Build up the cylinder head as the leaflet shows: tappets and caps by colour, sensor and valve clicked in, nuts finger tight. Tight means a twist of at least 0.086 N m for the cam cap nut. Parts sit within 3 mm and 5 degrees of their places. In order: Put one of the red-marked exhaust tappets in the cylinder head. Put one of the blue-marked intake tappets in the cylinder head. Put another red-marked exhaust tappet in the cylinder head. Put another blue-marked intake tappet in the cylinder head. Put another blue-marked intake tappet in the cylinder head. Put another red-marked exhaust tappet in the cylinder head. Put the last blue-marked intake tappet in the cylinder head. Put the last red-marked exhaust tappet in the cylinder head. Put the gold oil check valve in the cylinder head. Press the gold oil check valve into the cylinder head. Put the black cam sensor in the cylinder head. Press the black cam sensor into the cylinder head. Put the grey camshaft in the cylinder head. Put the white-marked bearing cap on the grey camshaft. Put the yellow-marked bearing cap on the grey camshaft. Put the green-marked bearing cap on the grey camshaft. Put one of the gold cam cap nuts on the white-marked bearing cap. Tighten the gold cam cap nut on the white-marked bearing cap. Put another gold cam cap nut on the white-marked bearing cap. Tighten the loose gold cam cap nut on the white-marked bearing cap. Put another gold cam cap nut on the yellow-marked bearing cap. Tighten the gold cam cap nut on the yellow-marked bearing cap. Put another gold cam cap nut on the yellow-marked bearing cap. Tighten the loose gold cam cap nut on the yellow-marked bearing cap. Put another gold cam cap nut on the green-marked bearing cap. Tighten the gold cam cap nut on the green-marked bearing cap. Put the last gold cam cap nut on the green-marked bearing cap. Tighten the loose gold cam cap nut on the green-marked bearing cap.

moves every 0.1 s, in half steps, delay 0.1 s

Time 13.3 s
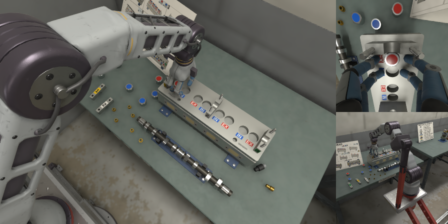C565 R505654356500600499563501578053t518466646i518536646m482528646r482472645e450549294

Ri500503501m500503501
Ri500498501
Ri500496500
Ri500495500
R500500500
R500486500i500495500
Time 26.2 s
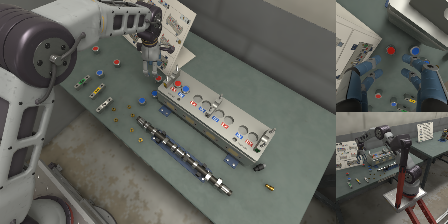C565 R476664383500600499486499401045t518470647i518530647m482530646r482470647e437556310

R499544502
R498526499
hold
R500502500
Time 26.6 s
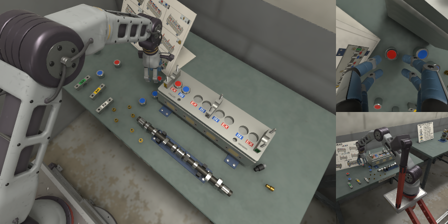C565 R476673383500600499485499401045t518470647i518530647m482530646r482470647e439560313

hold
hold
R500510500
R500520500
R500528500
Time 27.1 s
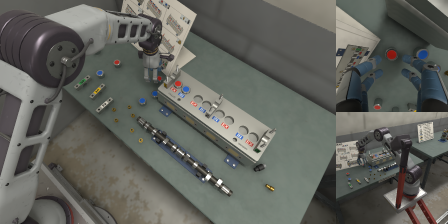C565 R476673383501600499485499401045t518470647i518530647m482530646r482470647e439561313

R500528500502500501500t500502500i500498500m500499500r500502500
R500524500t500506500i500495500m500495500r500505500
R500516500t500509500i500491500m500492500r500509500
R502508501t500510500i500489500m500490500r500510500
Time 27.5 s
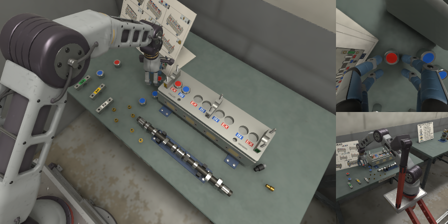C565 R476679383500600499485499401040t518472647i518529647m482529646r482472647e440564315

Rt500505500i500495500m500490500r500505500
R500500500t500499499i500500499m500496500r500505500
Rt500502499i500497499r500502500
Rt500510497i500487496m500493497r500509497
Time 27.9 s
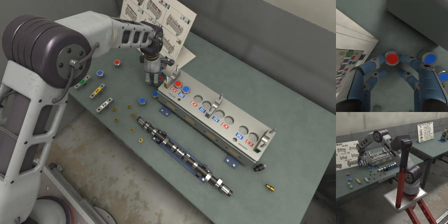C565 R476680383500600500485500401032t518477647i518525647m482518646r482480647e440564315

Rt500517495i500478493m500483493r500517493
R500498500t500520493i500472489m500478490r500522490
R500486500i500472489m500485493r500516493
R500468500t500519493i500471489m500490496r500510495
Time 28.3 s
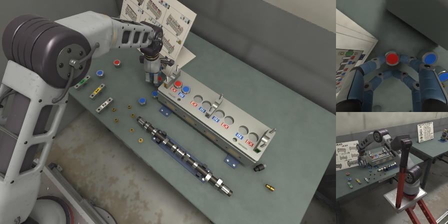C565 R476680383500600500485500401029t518479647i518524647m482506641r482494642e440564315

R500442500
R500422500
R504402498
R509388492
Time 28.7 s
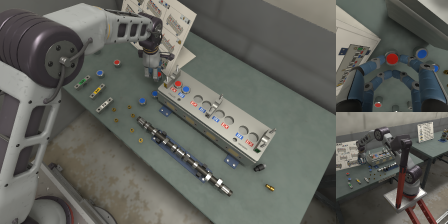C565 R476669383500600500485500401028t518479647i518524647m482506642r482494642e438559312

R518382484500504500500
R529384475499506502500
R544392464497508500500
R555400453498510499500
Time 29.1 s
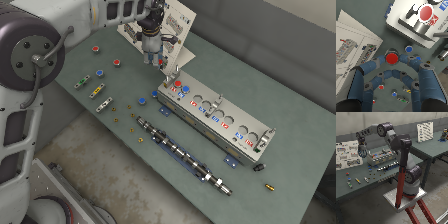C565 R480645380500600500483500402028t518479647i518523647m482506642r482494642e437549304

R566414440500512500500
R574426434500512500500
R580440429499514502500
R584450424499516502500
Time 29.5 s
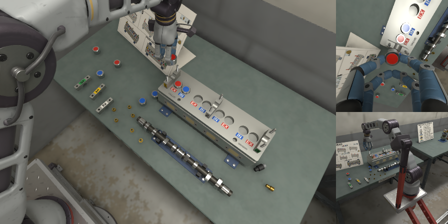C565 R493626368500600500475500403028t518479647i518523647m482506642r482494642e440542294

R590462421500516500500
R591470420498516499500
R591478420498516499500
R592484418500516500500
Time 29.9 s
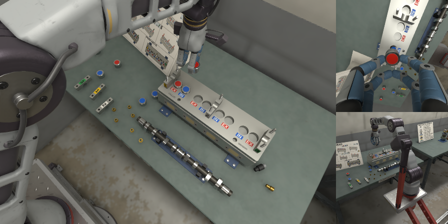C565 R512618352500600500464500407028t518479647i518523647m482506642r482494642e447541286

R592492418500516500500
R593500417498518499500
R592508418498518499500
R592516418500516500500
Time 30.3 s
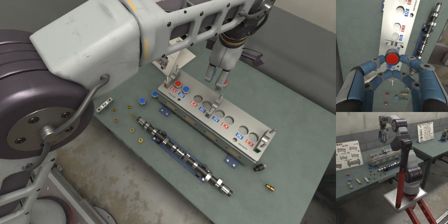C565 R531616335499600500452499412028t518479647i518523647m482506642r482494642e457544279

R589528418500516500500
R587536421498516499500
R579550431498514499500
R569566440498512499500
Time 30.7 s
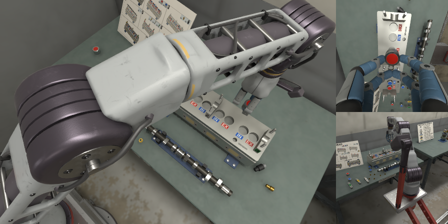C565 R550621318499600500442499418028t518479647i518523647m482506642r482494642e469551274

R549578455501510498500
R533584470501506498500
R517580486
R507570495
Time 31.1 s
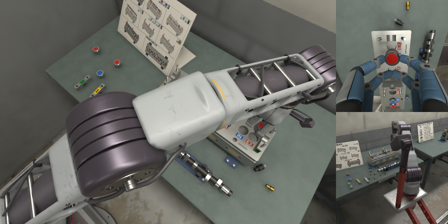C565 R562636308499600500437500423028t518479647i518523647m482506642r482494642e477559271

R500552497
R498534499
R500518500
hold
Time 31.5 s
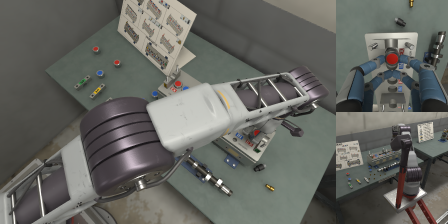C565 R563648307499600500436500423028t518479647i518523647m482506642r482494642e480563271

hold
hold
R500504500
R500508503
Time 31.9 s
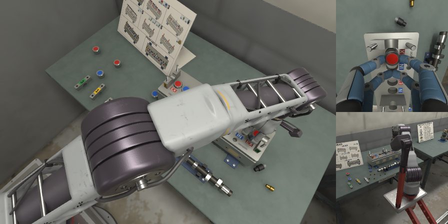C565 R563649307500600500437500423028t518479647i518523647m482506642r482494642e480563271

R500510503
R500508500
R500508500
R500508500
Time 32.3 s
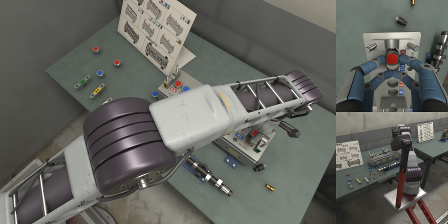C565 R563651308500600500437500423028t518479647i518523647m482506642r482494642e480563271

R500510500
R498512499
R499516502
R499518502
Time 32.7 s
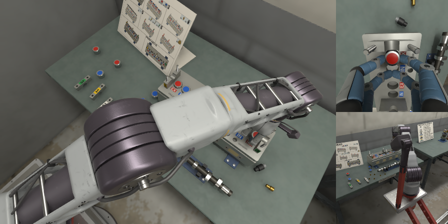C565 R563652307500600500436500423028t519479647i518523647m482506642r482494642e480564271

R499512502
hold
hold
Rt500510497i500485496m500495498r500505498
Rt500499500i500499500m500499500r500501500
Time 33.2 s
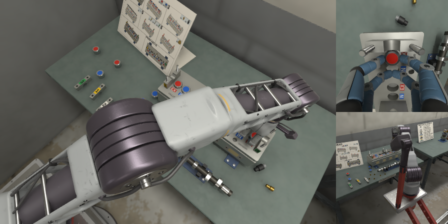C565 R563654308500600500437500423028t519479647i518523647m482506642r482494642e481565272

Ri500501500m500501500r500499500
R500502500
Rt500500499i500501500m500501500
Rt500499500i500501500m500501500r500499500
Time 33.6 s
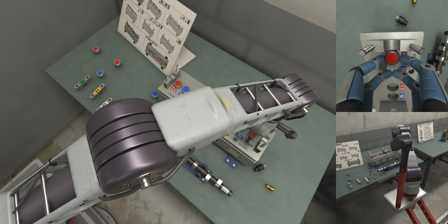C565 R563654308500600500437500423032t519477647i518525647m482507642r482493642e481565272

Rt500496500i500505500m500505500r500495500
Rt500492500i500510500m500516503r500484503
Rt500487500i500514500m500520504r500480504
Rt500489499i500513499m500517503r500483503
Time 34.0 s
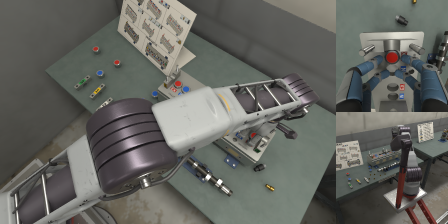C565 R563654308500600500437500423043t519471647i518530646m482517644r482483644e481565272

Rt500497500i500510500m500511502r500489502
Rt500503500i500506500
Rt500505500i500500501r500496500
Rt500503500i500494500m500503500r500497500
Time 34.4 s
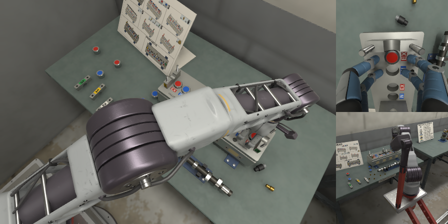C565 R563654308500600500437500423059t519466647i518541646m482530646r482470646e481565272

Ri500493500m500503500r500497500
Ri500492500m500503500r500499500
Ri500494500
R500492500
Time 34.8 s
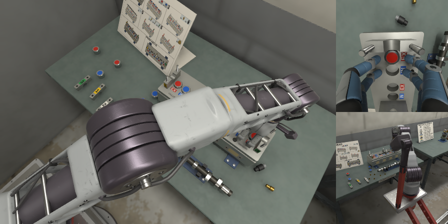C565 R563654308500600500437500423050t519468647i518535647m482532646r482468646e481565272

R500478500i500497500m500499500
R495458503t500502500i500497500m500497500r500502500
R486440507500498500500t500503499i500496499m500496499r500504499
R468428513500492500500t500509498i500488497m500488497r500513497
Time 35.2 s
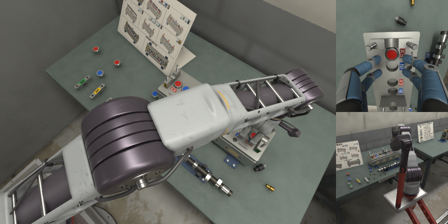C565 R562648308500600500437500423045t519469647i518531647m482531646r482468646e480563271

R447428523499484502500t500501500i500499500m500499500r500500501
R424436535499478502500t500498501i500503501r500497501
R404450543500472500500
R393462546500470500500
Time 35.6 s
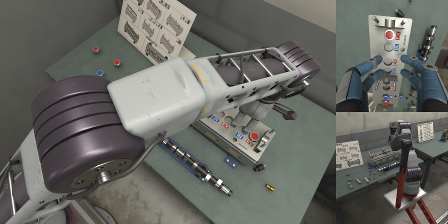C565 R549634313500600499447499415041t519471646i518528646m482528646r482471646e470552272

R389472548500468500500
R388484550499468502500
R385490550500466503500
R387498551500466503500
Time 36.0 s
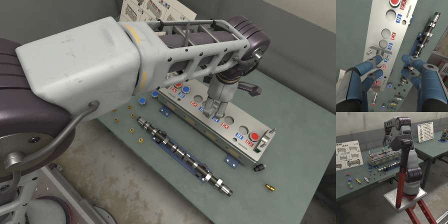C565 R526629323500600499468499405043t519470647i518529646m482529646r482470646e454538273

R386502548500468500500
R387510551500468500500
R388516550502468501500
R389524548500468503500
